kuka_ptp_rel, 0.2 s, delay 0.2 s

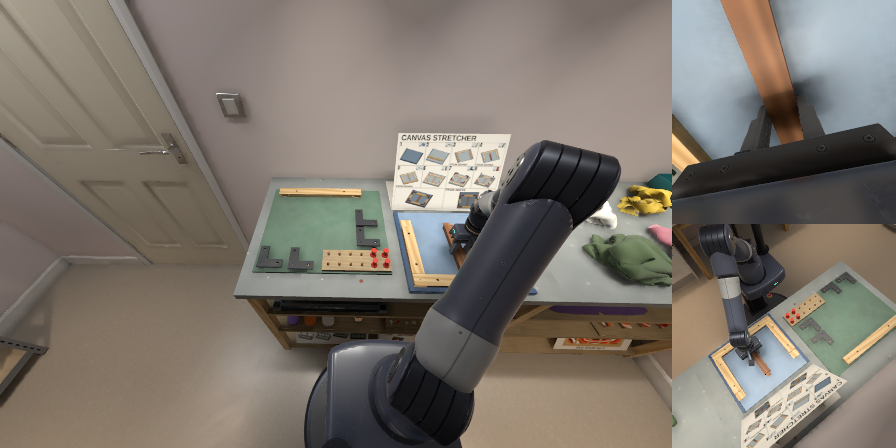R joints 33 47 83 0 51 -33, 469 -264 27, 0 0 -100, 0 -100 0, 33. Torso joints 519. Base. Camera 19 154 682, 65 2 -76, 2 -100 0

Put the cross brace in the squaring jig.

PTP_REL {A1 0.37, A2 -0.47, A3 0.94, A4 0.00, A5 -0.47, A6 -0.38}
GRIP(0.0)
